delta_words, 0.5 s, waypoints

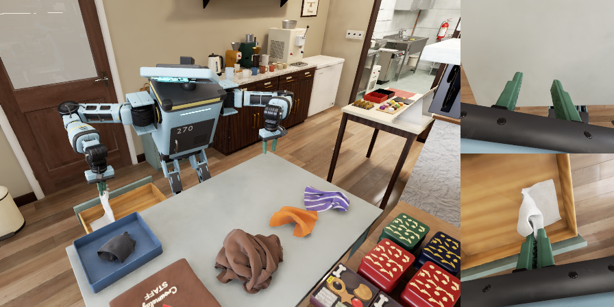R -598 773 931, -9 99 -8, -77 -12 -62, 3. L 204 660 1136, 0 100 0, -90 0 -43, 44. Base. Camera 1649, 0 51 86, 100 0 0

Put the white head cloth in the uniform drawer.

R right 46 down 60 away 41 tipaway 2 ccw 2 tipright 2 close 3 L right 0 B500500500
